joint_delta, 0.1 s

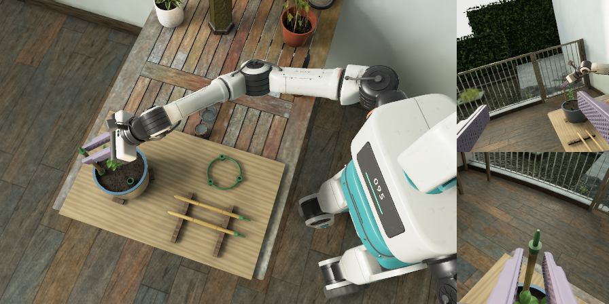R joints 71 31 -56 60 -144 53 34, 805 -321 269, 82 -9 -57, -11 -99 0, 28. L joints 15 57 69 132 -62 89 1, 303 315 568, 77 -63 -10, -64 -76 -11, 128. Torso joints 378. Base. Camera 519 158 1285, -8 -36 -93, -97 24 0

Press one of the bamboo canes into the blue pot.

L500499500500500500500500
